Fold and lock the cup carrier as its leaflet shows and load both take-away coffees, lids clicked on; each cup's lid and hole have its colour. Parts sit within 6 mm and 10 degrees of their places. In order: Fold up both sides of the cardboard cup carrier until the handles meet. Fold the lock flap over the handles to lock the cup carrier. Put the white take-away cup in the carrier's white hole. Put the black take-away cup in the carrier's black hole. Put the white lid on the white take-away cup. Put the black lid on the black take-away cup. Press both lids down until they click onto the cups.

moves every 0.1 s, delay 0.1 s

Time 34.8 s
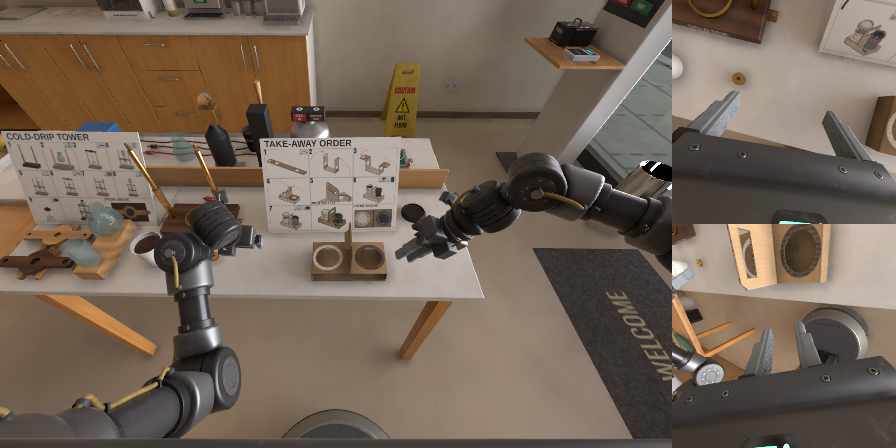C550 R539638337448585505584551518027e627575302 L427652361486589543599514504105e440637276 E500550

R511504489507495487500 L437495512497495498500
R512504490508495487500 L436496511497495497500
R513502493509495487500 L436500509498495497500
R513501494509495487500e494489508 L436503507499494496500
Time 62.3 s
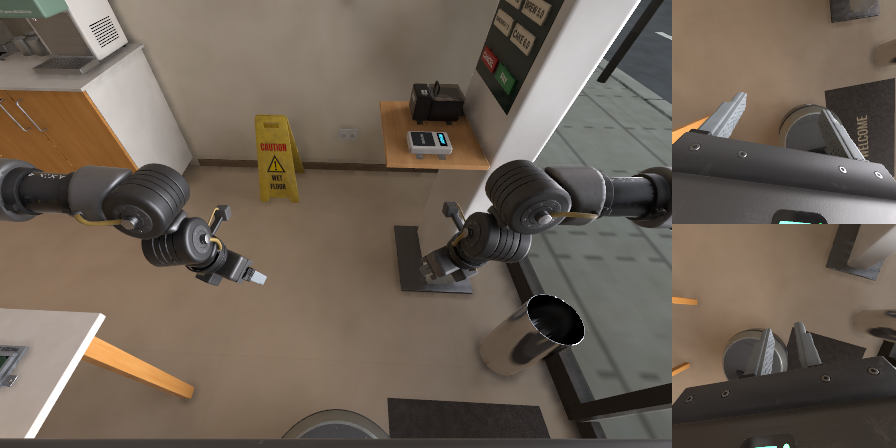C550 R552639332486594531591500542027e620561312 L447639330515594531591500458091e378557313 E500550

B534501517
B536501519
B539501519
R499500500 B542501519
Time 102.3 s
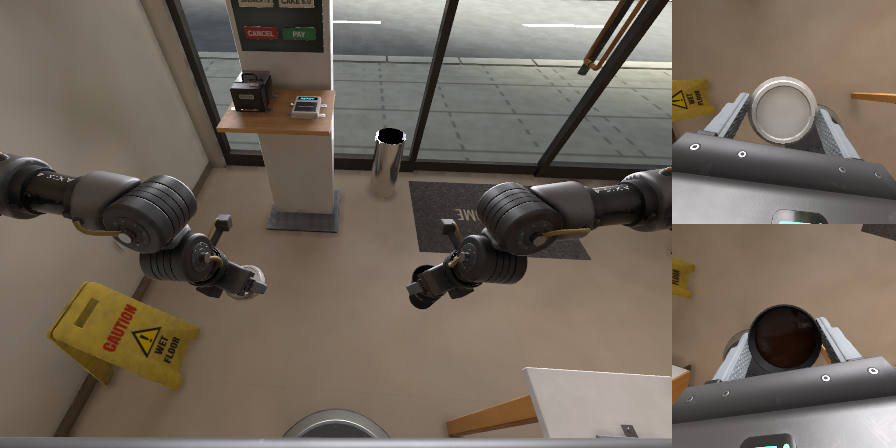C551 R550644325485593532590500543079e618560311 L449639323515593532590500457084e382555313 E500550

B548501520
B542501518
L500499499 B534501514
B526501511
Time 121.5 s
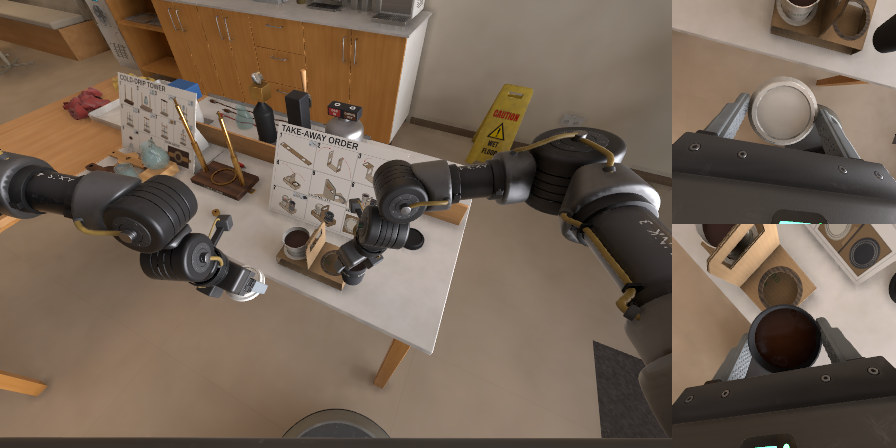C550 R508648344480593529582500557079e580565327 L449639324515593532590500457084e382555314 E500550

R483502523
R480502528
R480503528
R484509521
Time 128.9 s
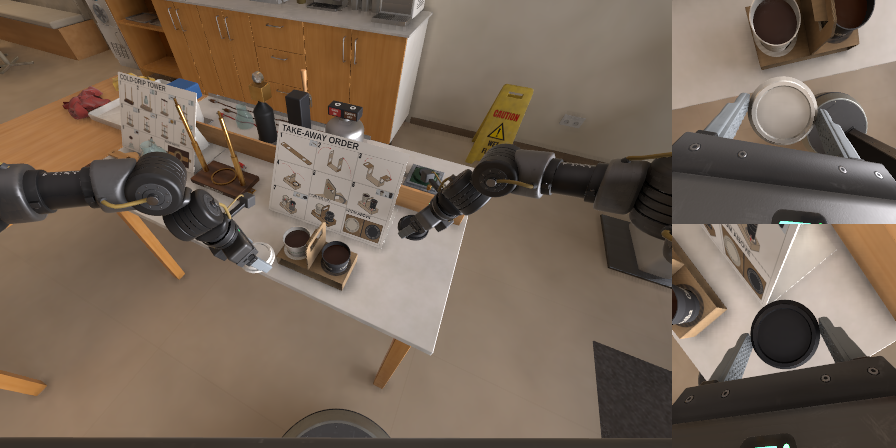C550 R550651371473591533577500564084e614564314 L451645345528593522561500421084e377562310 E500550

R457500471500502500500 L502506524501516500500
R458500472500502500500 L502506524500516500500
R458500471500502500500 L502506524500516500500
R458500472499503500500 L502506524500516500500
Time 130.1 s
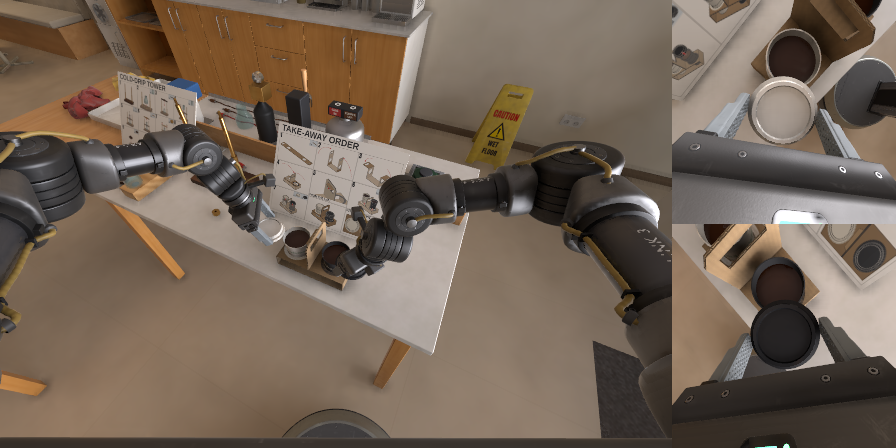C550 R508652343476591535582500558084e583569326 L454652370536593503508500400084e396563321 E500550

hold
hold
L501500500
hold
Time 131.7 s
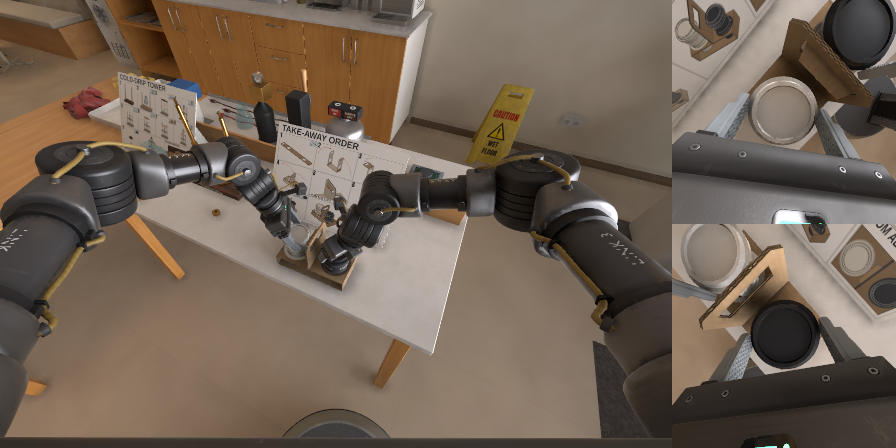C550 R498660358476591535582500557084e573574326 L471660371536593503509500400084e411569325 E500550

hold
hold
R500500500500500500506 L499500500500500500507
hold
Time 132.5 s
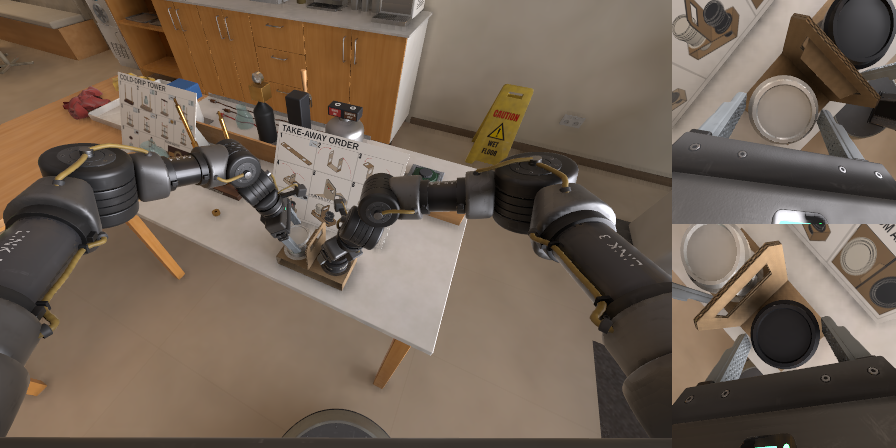C550 R499661358476591535582500557090e573574326 L471661371536593503509500400091e411570325 E500550

R498480503 L504480500
R498485502 L503485500
L501495500
R500500500
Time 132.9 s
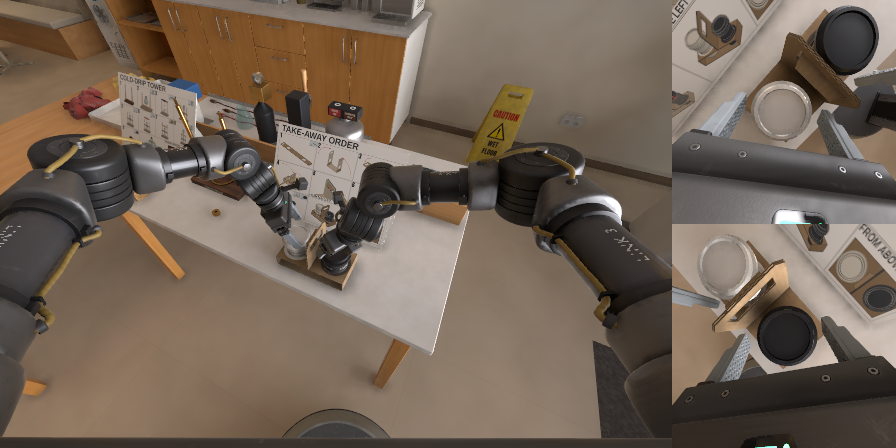C550 R498655359476590535582500557090e572571327 L472656371536593503509500400091e410566326 E500550

R500500501500500500497 L500500501500500500497
hold
hold
R500499499500500500497 L500499499500500500497
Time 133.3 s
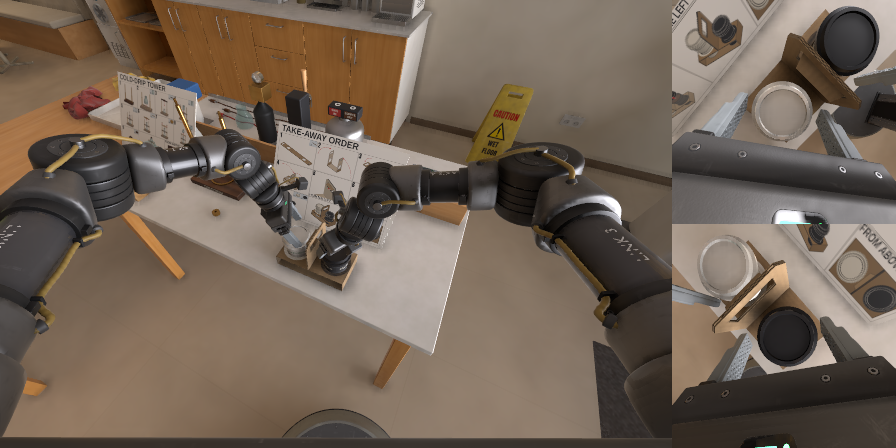C550 R498655359476590535582500557087e572571327 L472656371536593503509500400088e410566325 E500550

hold
R500500500500500500497 L500500500500500500497
hold
R500500500500500500497 L500500500500500500497
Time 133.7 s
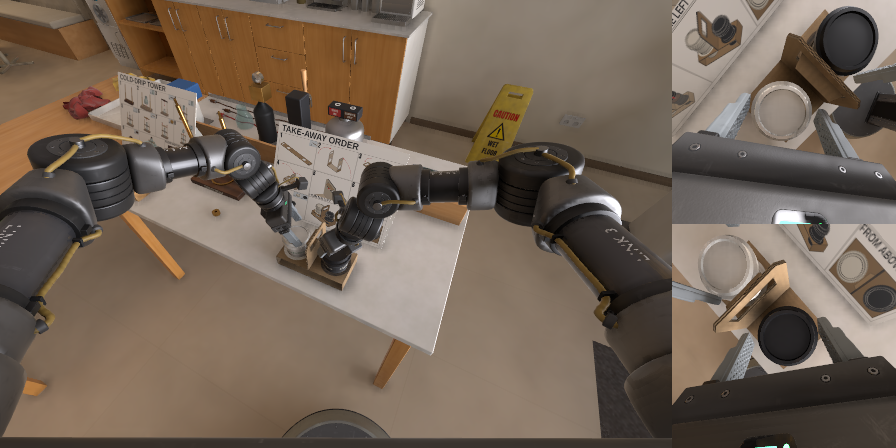C550 R498655359476591535582500557081e572571327 L472656371536593503509500400082e410566325 E500550

hold
R500500500500500500497 L500499500500500500497
hold
R500500500500500500497 L500500500500500500497
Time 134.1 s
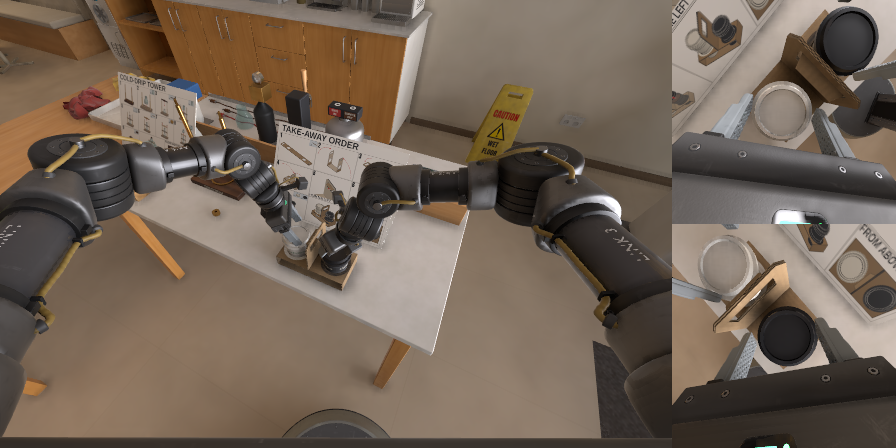C550 R498655359476591535582500557075e572571327 L472655371536593503509500400076e410566325 E500550

hold
R500500499500500500497 L500500499500500500497
hold
R501500500500500500497 L500500500500500500497
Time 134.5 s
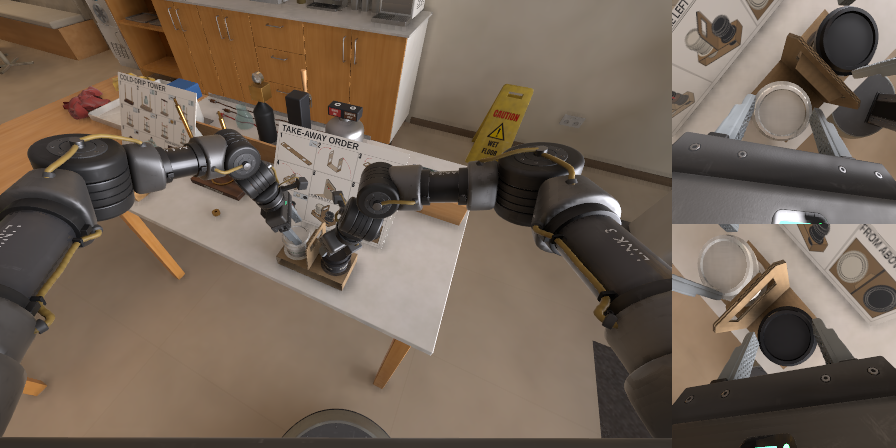C550 R498655359476591535582500557069e572571327 L472655371536593503509500400070e410566325 E500550

hold
R500500500500500500497 L500500500500500500497
hold
hold
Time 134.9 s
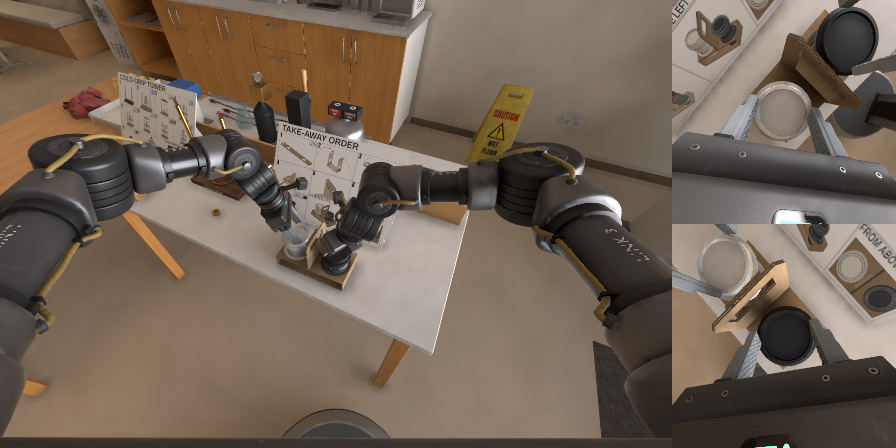C550 R498655359476591535582500557063e572571327 L472656371536593503509500400064e410566325 E500550

hold
R500503500 L500503500
R500507500 L500507500
hold
L500502500
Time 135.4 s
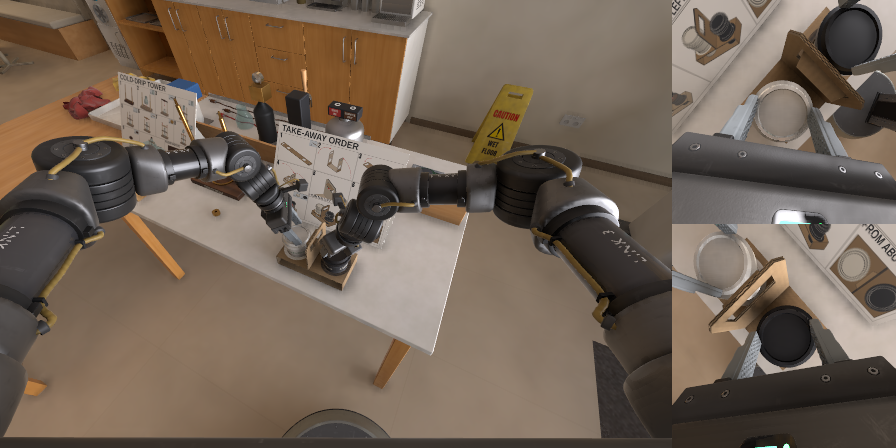C550 R498657359476590535582500557063e572572327 L472657371536593503509500400064e411567325 E500550

R500502500
hold
R500502500500500500500 L501503500
R500505501 L501506500
R499509502 L502509500
R499513502 L502513500
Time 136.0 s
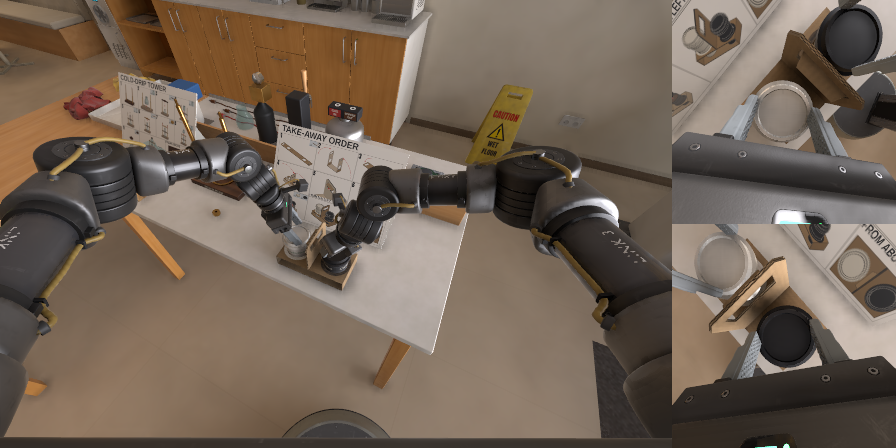C550 R498657360475590536582500557063e572572327 L472657372536593503509500400064e411568326 E500550

R499515502 L502516500
R499515503 L502516501
L502516501
hold
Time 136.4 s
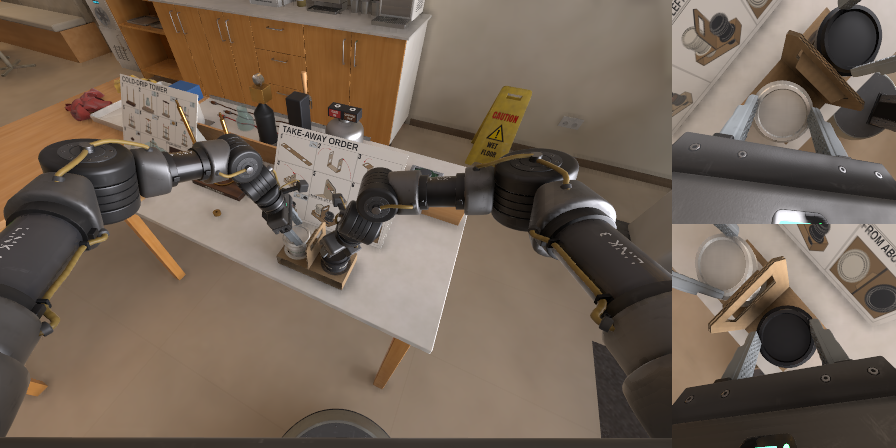C550 R497658361475590536582500557063e572573329 L472658373536593504509501400064e412568328 E500550

hold
R500505501 L501506501
R500497500498500500530 L500497501499501500530
R500495500 L500495500
R500495500500500500500 L500495499501500500500
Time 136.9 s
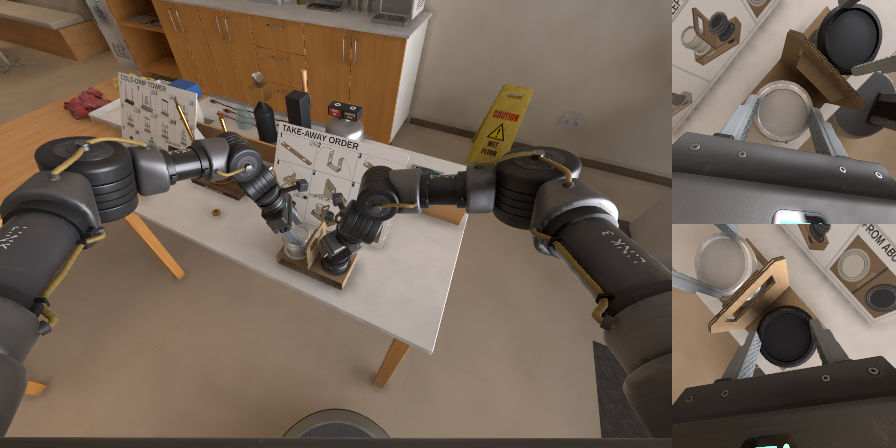C550 R498657359476590535582500557063e572572327 L472657371536593503508500400065e411567325 E500550

hold
hold
hold
R500502501 L500503501
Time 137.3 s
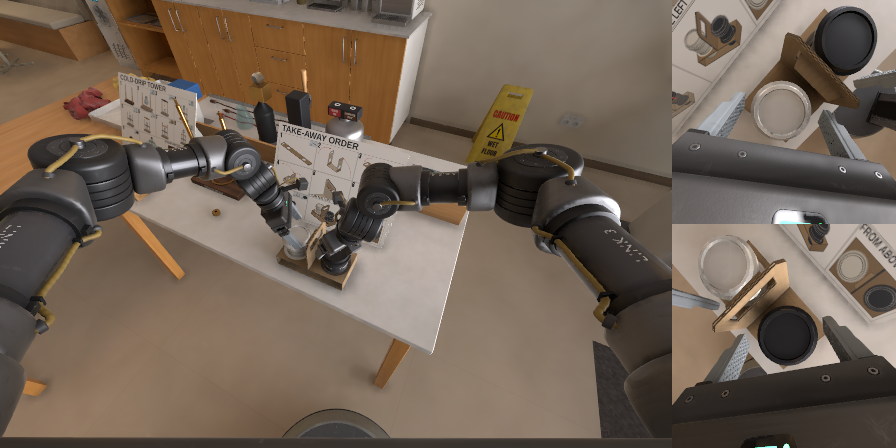C550 R498655359476590535582500557093e572571327 L472656371536593504508501400094e410567326 E500550

R500508500 L499509501
R500514499 L499515500
R500518499 L499518499
R500517500 L499517499
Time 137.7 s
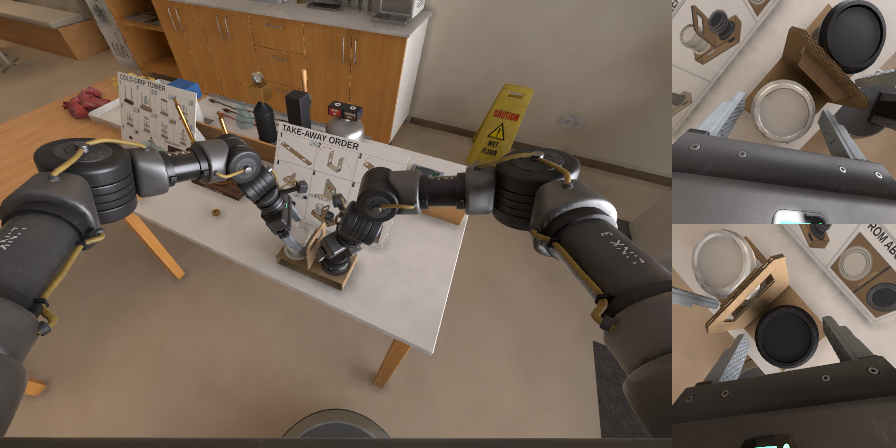C550 R498659359476590535582500557093e572573326 L472659371536593503508500400094e411568325 E500550

R500511500 L499511500
R500504500
hold
R500500499500500500497 L500499499500500500497
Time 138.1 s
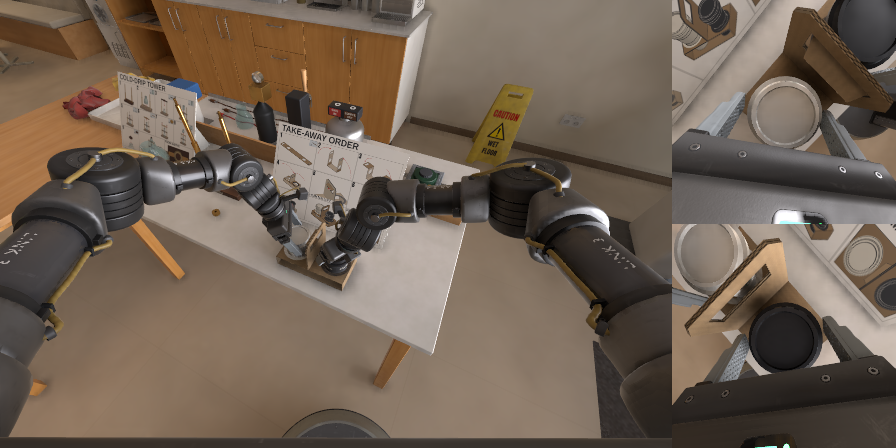C550 R498664359476590535582500557093e572577325 L472664371536593503508500400094e412572325 E500550

hold
R500500500
L500500500500500500497
R500500500500500500497
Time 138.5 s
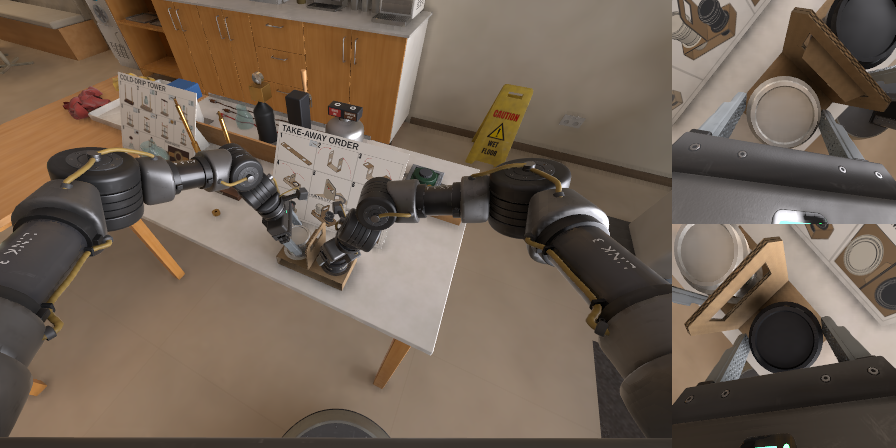C550 R498664359476590535582500557090e572577326 L472664371536593503508500400088e412571325 E500550

L500500500500500500497
R500500500500500500497
L501500500500500500497
R500500500500500500497
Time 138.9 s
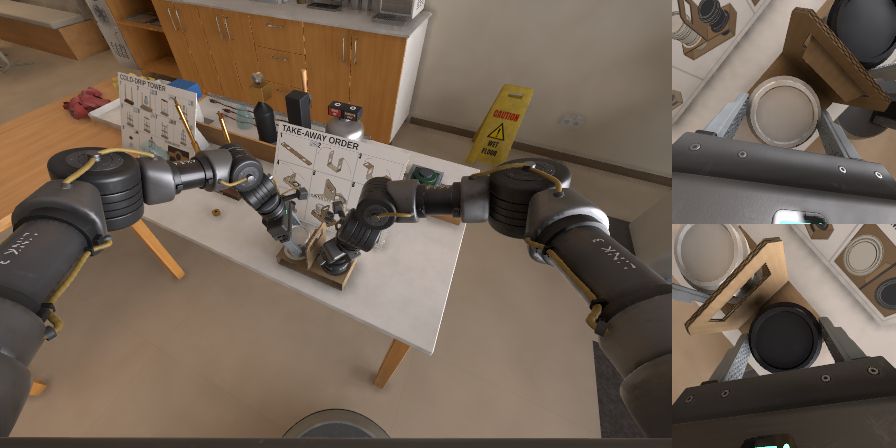C550 R498664359476590535582500557085e572577326 L472664371536593503508500400084e412571325 E500550

hold
R500499500 L500499500
R500494500 L500495500
R500489500 L500490500
R500490500 L500490500
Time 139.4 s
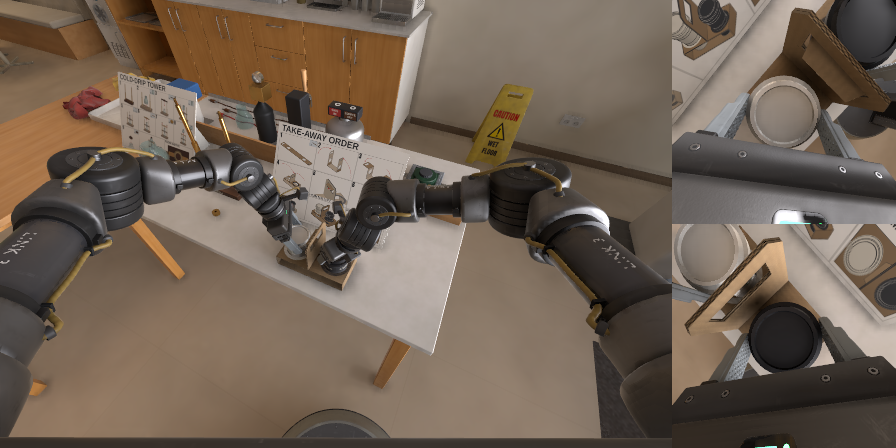C551 R498662359476591535582500557084e572575326 L472663371536593503508500400084e412570325 E500550

R501495499
L500498499
hold
hold
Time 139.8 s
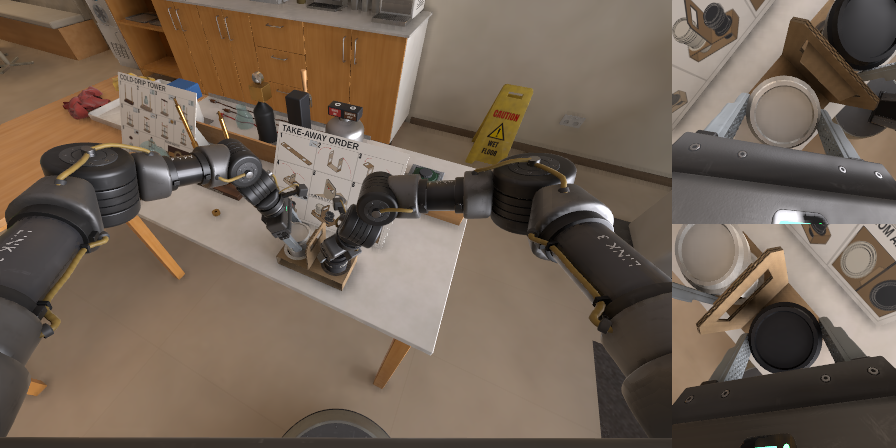C550 R498661359476591535582500557084e572575326 L472661371536593503508500400084e411570325 E500550

hold
hold
R500505499 L500504499
R500510499500500500511 L500510500500500500512
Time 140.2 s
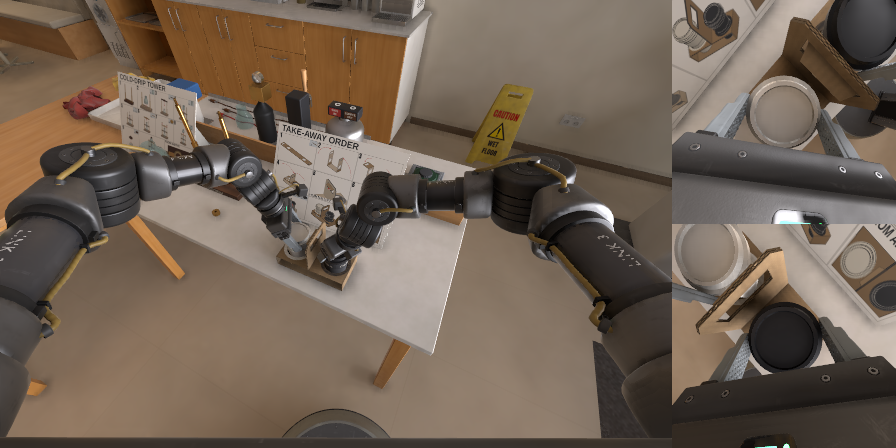C550 R498662359476591535582500557084e572575326 L472662371536593503508500400084e412570325 E500550

R500508500 L500509500
hold
L500500499
R500497498 L500497499
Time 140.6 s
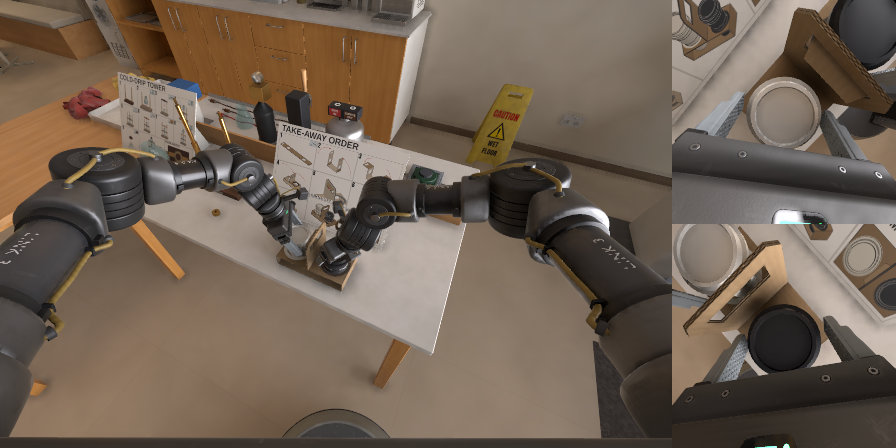C550 R498664359476591535582500557095e572577326 L472664371536593503508500400096e412572325 E500550

R501484498 L498484500
R502470497 L496469500
R505463492 L491462498
R508465484e511473504 L484465495
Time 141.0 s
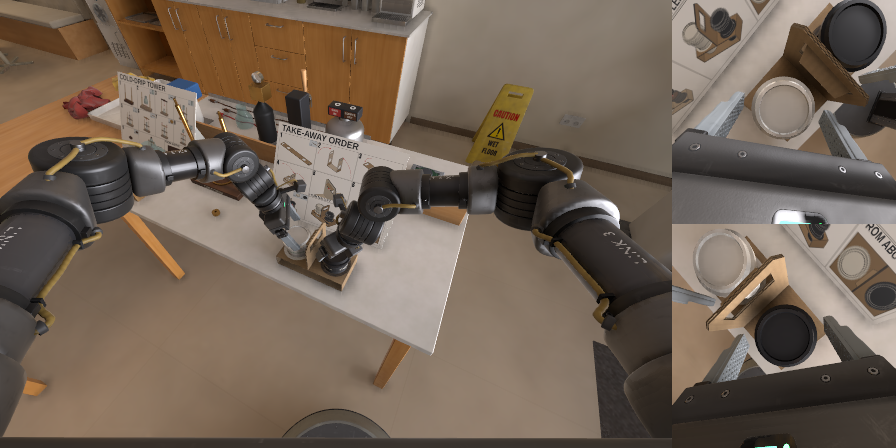C550 R499653357475590535582500557095e574570327 L470653371536593503508500400096e408565325 E500550

R513473474e515478502 L473473493
R517482465 L463481491
R519488460 L457487490
R520490459 L455489489
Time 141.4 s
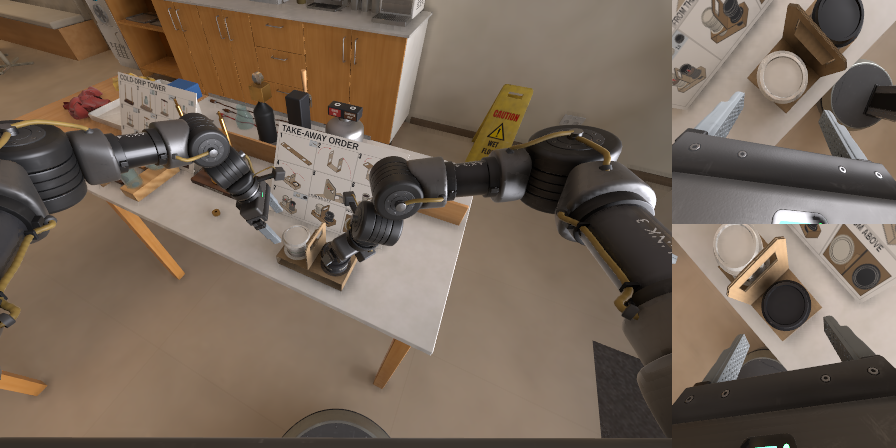C550 R504645346475590535582500557095e579564327 L458645368536593503508500400096e398559322 E500550

R520490459 L455490489e466486483
R519491461e503484501 L459490490e471489483
R512495475e499486501 L476493493e482494489
L491498497
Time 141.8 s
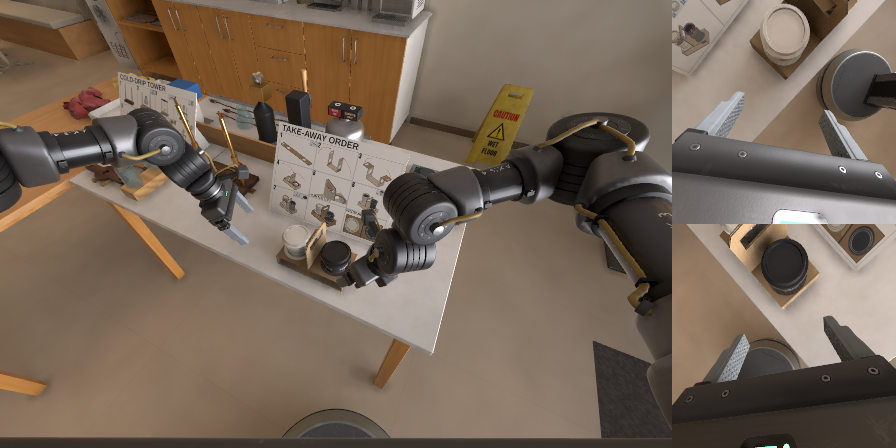C550 R512640330475590535582500557095e584560327 L440640364536593503509500400096e383554315 E500550

hold
hold
R500500500
hold
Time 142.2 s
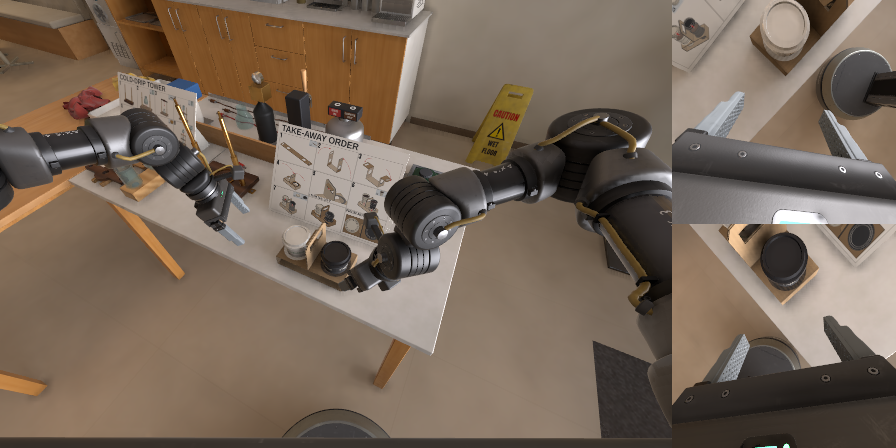C551 R513641329476591535582500557095e583558327 L439641363536593503508500400096e381554313 E500550

L500499499
L501499499
L501499500
hold
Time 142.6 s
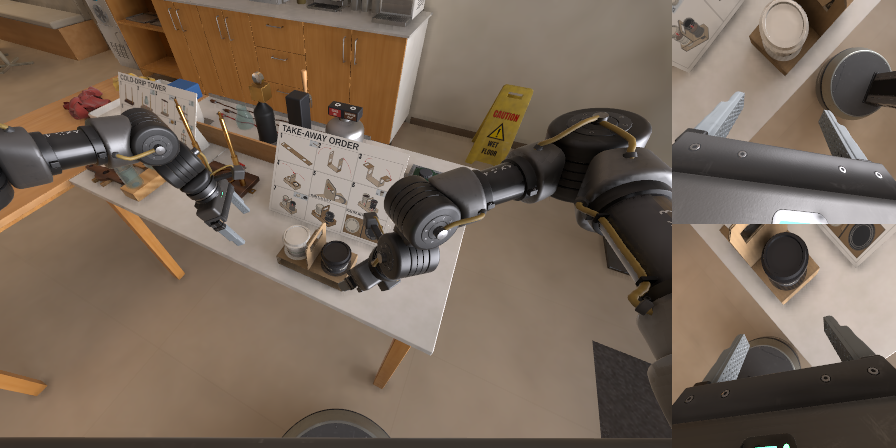C550 R513641329476591535582500557095e583558327 L440640363536593503508500400096e381554313 E500550

hold
hold
hold
hold
hold
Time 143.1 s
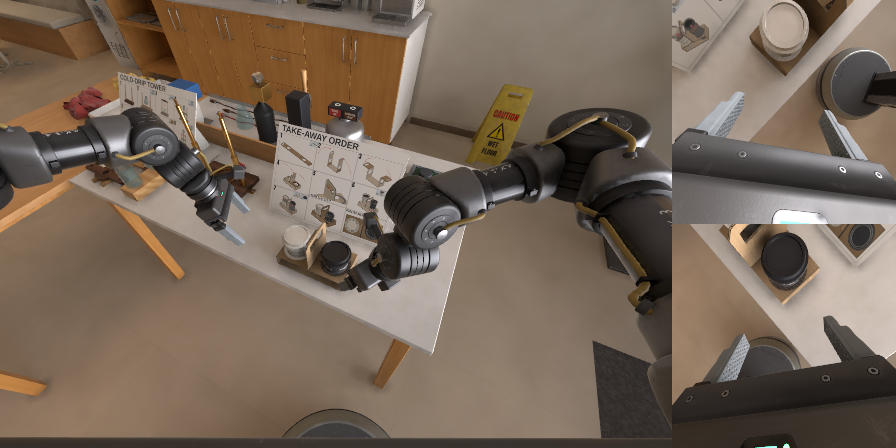C550 R513641329476591535582500557095e583558327 L439640363536593503508500400096e381554313 E500550

hold
hold
hold
hold
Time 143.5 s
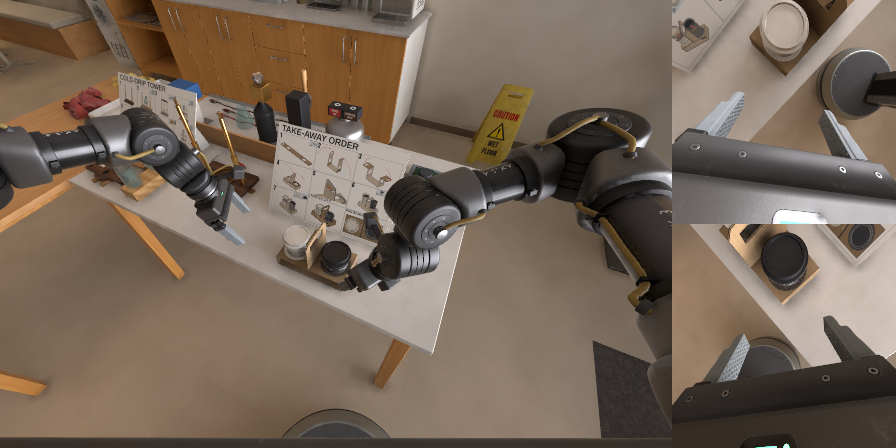C550 R513641329476591535582500557095e583558327 L439640363536593503508500400096e381554313 E500550

hold
hold
hold
hold
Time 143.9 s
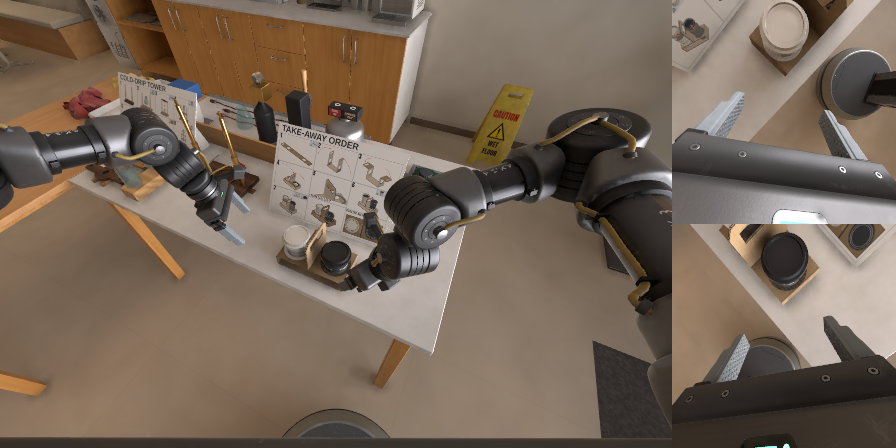C550 R513641329476591535582500557095e583558327 L439640363536593503508500400096e381554313 E500550

done
